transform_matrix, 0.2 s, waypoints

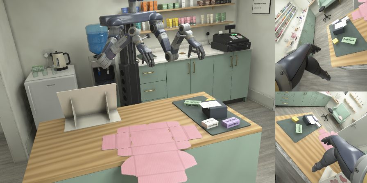R 485 -215 1169, 0 0 -100, 100 0 0, 96, tips 15 -12 123, 21 106 124, 4 106 125, -13 107 122, -28 104 102. L 562 168 1149, 0 0 -100, -100 0 0, 96, tips 15 12 123, 21 -106 124, 4 -106 125, -13 -107 122, -28 -104 102. Base. Camera 1726 -1132 1555, -78 51 -35, 57 82 -8
right matrix: 0.000 1.000 -0.003 0.485 1.000 0.000 0.001 -0.215 0.001 -0.003 -1.000 1.169; gripper: 0.096; thumb: 0.015 -0.012 0.123; index: 0.021 0.106 0.124; middle: 0.004 0.106 0.125; ring: -0.013 0.107 0.122; little: -0.028 0.104 0.102
left matrix: 0.000 -1.000 -0.003 0.562 -1.000 0.000 0.000 0.168 0.000 0.003 -1.000 1.149; gripper: 0.096; thumb: 0.015 0.012 0.123; index: 0.021 -0.106 0.124; middle: 0.004 -0.106 0.125; ring: -0.013 -0.107 0.122; little: -0.028 -0.104 0.102
base: 0.000 0.000 0.000

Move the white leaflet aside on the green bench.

right matrix: 0.000 1.000 -0.001 0.485 1.000 0.000 0.001 -0.215 0.001 -0.001 -1.000 1.169
left matrix: 0.000 -1.000 -0.001 0.561 -1.000 0.000 0.000 0.168 0.000 0.001 -1.000 1.149
base: -0.014 -0.060 0.034
